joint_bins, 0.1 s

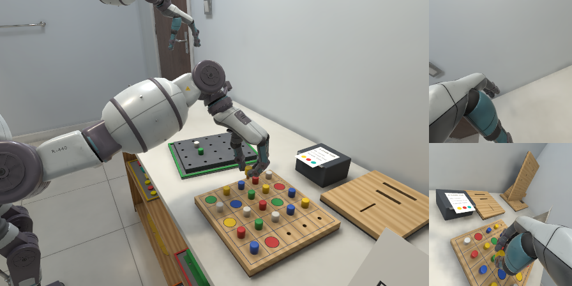R joints 25 35 7 91 0 -92 62, 623 -655 116, 0 2 -100, 28 -96 -1, 10, tips 21 44 153, 33 73 154, 9 74 154. L joints 102 22 -95 76 59 -65 63, 879 -3 341, 0 0 -100, -100 0 0, 119, tips 22 14 152, 30 -130 154, 6 -130 154. Torso joints 549. Camera 174 -1078 512, 55 69 -47, 77 -64 -3

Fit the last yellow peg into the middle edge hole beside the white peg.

128 131 132 121 130 132 126 0 128 130 127 128 127 128 128 127 128 128 128 128 128 128 128 128 255 128 128 128 128 128 128 128 128 128 128
